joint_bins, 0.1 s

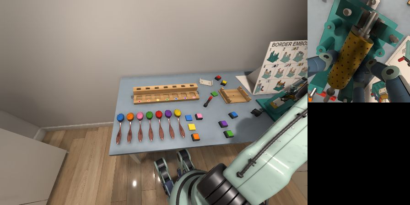R joints 78 43 47 12 85 -62, 162 -623 111, -1 -4 -100, 96 -28 0, 21, tips 0 -43 146, 7 3 146, -4 3 147. Torso joints 72. Base. Camera 77 185 507, 57 -20 -80, -34 -94 0

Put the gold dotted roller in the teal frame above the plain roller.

128 128 129 128 127 128 37 128 128 128 128 128 128 128 128 128 128 128 128 128
